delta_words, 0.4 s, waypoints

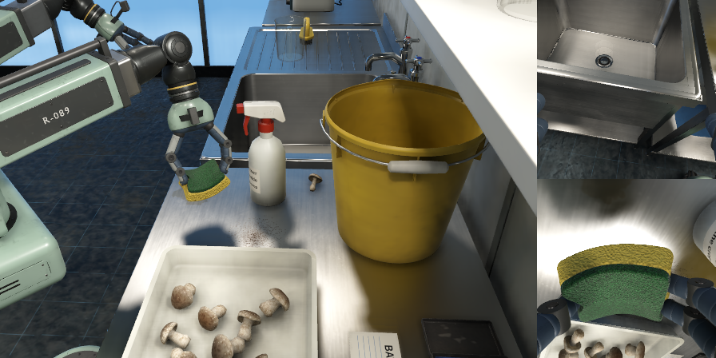R -143 524 847, 20 93 -30, 92 -7 40, 66, tips 0 -46 146, 12 37 147, -12 36 146. L -339 432 1298, 75 66 -3, 3 -7 -100, 126, tips 0 75 145, 12 -74 147, -12 -74 147. Camera 1535, -1 54 84, 100 3 0

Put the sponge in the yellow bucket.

R right 69 up 79 near 44 tipaway 11 cw 5 tipright 6 close 15t500505500i500496500m500498500 L right 0
